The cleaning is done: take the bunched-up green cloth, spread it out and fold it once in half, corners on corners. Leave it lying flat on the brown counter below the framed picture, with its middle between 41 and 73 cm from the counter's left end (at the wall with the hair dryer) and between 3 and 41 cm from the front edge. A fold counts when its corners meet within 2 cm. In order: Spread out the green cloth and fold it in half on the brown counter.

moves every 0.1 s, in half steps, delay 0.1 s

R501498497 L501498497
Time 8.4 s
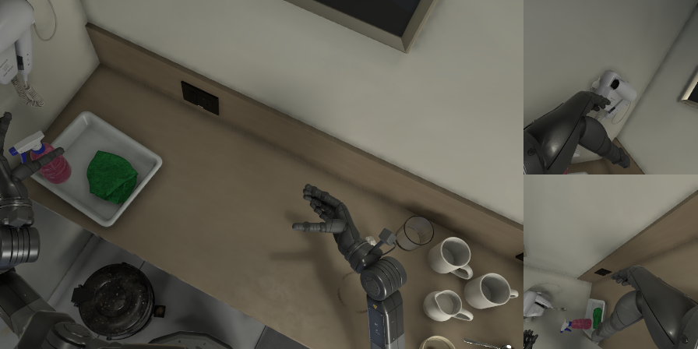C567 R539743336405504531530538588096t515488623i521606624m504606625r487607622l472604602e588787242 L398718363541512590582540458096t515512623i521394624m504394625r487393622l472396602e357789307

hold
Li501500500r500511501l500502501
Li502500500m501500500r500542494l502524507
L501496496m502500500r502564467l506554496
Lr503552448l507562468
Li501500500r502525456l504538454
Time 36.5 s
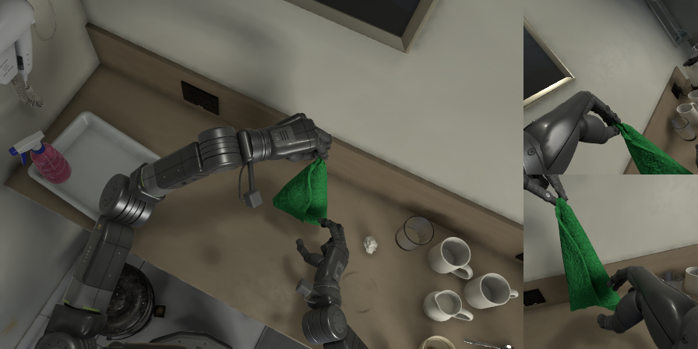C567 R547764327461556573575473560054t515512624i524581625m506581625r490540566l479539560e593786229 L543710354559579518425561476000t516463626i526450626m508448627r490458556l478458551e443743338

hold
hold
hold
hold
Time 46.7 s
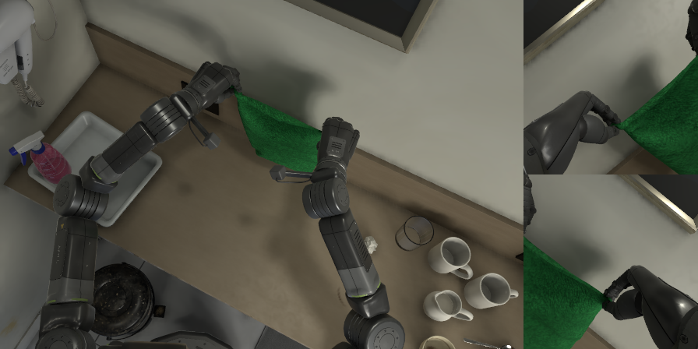C567 R553731377515581556521442579000t516537625i525547625m508549627r490543556l478542551e573747270 L499731404537581546449559437000t515463626i526450625m509448627r490458556l478458551e414757343

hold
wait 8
Le496490499
Le482476498
Le475464496
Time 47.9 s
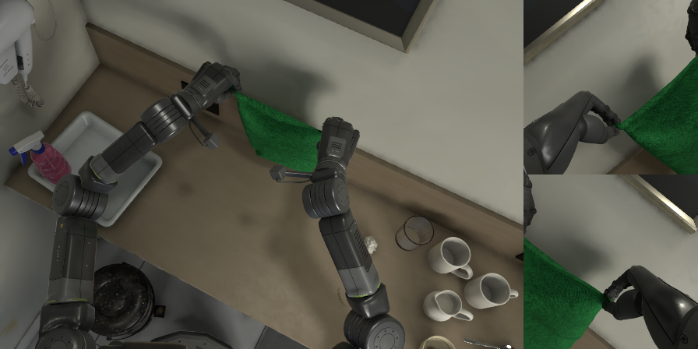C567 R553731377515581556521442579000t516537625i525547625m508549627r490543556l478542551e573747270 L499731405537581546449559437000t515463626i526450625m509448627r490458556l478458551e413757343

Le470460494
Le469456492
Le476456492
L501496497e479458490
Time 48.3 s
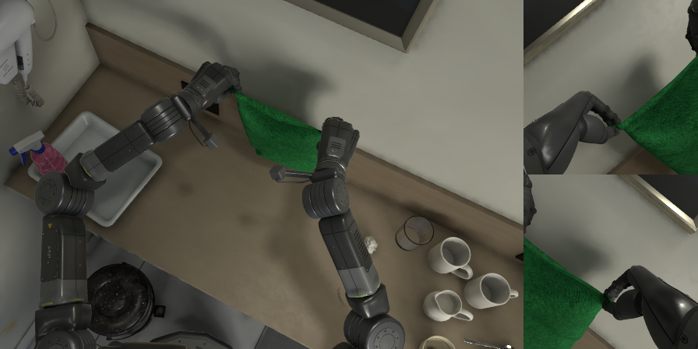C567 R553731377515581556521442579000t516537625i525547625m508549627r490543556l478542551e573747270 L499731404537581546449559437000t515463626i526450625m509448627r490458556l478458551e407749342

Le484464491
hold
hold
hold
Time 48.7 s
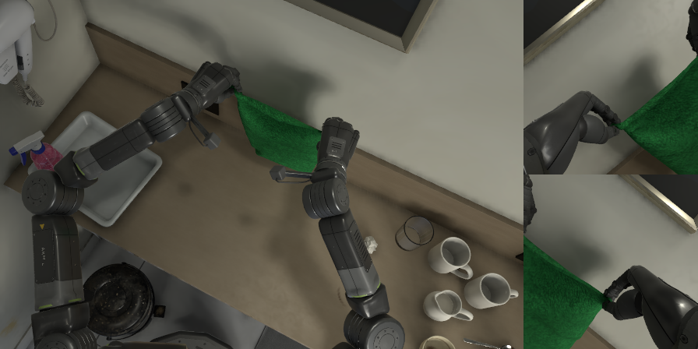C567 R553731377515581556521442579000t516537625i525547625m508549627r490543556l478542551e573747270 L499731405537581546450559437000t515463626i526450625m509448627r490458556l478458551e404743340

hold
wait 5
R500490494502498499500 L498506490495500498500
R498480488500494500500 L499516481489498493500
R493464481500490500500 L499530468482498485500
